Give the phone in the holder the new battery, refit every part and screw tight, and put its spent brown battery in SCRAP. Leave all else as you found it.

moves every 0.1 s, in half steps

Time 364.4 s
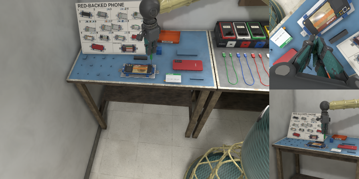C554 R507659424501600500446501584006e622595457

R498516500500394500500e500506500
R500516500500394502500e502510500
R500516500498394502500e506514503
R498516502498394500500e506510503
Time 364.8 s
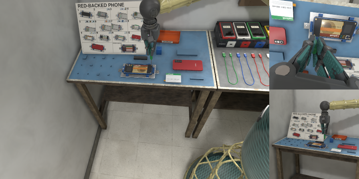C554 R507659424501600500405501531006e622595457

R498516500498394500500e498506500
R498516500498394500500e500510500
R498516500498394502500e504512502
R500516500498394502500e504512500
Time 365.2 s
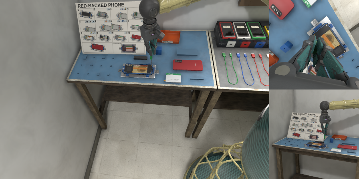C554 R507659424501600500415501447006e622595458

R500516500498396502500e502508500
R498516498498396500500e500512500
R498516500498394500500e498508500
R500516500498394500500e500510500
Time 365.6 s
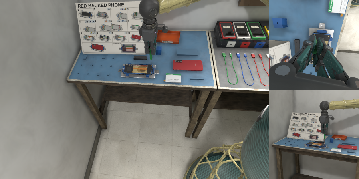C554 R507659424501600500466500406006e622596457

R500510498498412500500e504510502
R500500498498454500500
R500492500498506500500
R500492500500558500500
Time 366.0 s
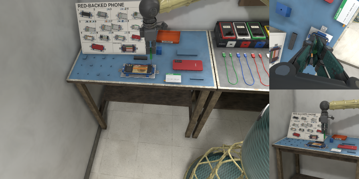C554 R507659424501600499494499400006e622596458

R500494500502590500500
R500498500502602500500e502498500
R500498500500604500500
R500500498500604500500
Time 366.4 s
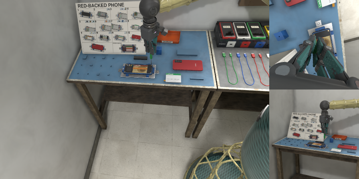C554 R507658424501600499435500424006e623595458

R500498498500604500500e500498500
R500500498502604500500
R500500500502604500500e500500500
R500500500500604500500
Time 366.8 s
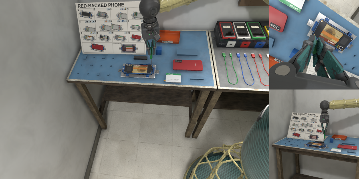C554 R507658424501600500400501491006e622594458

R500500500500604500500
R498498500502604500500e500498500
R498500498502604500500
R500500498500604500500
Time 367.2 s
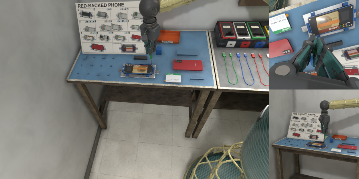C554 R507658424501600500429501571006e622593457

R500498500500604502500e502496500
R500500500502604500500
R500500498502604500500
R500500498500604500500e502496500
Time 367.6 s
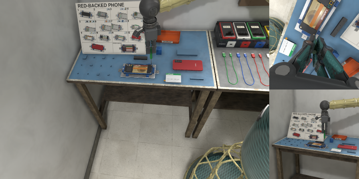C554 R507658424501600500489500599006e622592457

R500498498500604500500
R500500500500606500500e500500500
R498500500502604500500
R500500498502604500500e500500500
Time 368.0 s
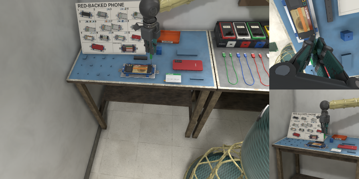C554 R507658424501600500562500579006e622591457

R500498498500604500500
R500498500500604500500
R500494500500604500500e502494500
R500492498502604500500
